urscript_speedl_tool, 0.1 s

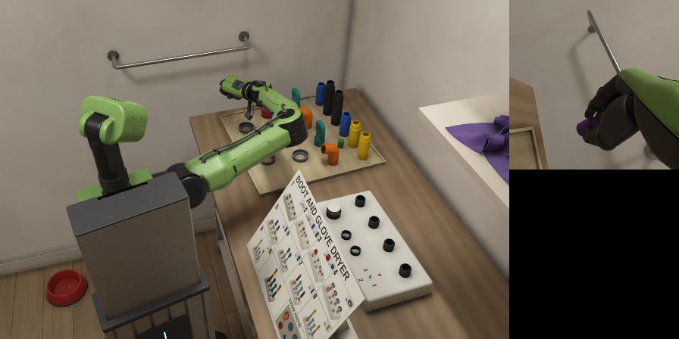R -108 1051 1592, -13 71 69, -83 -46 32, 14, tips 15 31 124, 24 60 125, 6 61 125, -10 43 56. Base. Camera 1187, -1 67 75, 100 2 0

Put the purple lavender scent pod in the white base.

speedl(in_tool([0.143, 0.065, -0.036, -0.11, 0.44, -0.54]), a=5)
rq_move(255)
set_thumb([0.000, 0.000, 0.000])
set_index([0.000, 0.000, 0.000])
set_middle([0.000, 0.000, 0.000])
set_ring([0.000, 0.000, 0.000])
set_base([0.000, 0.000, 0.00])
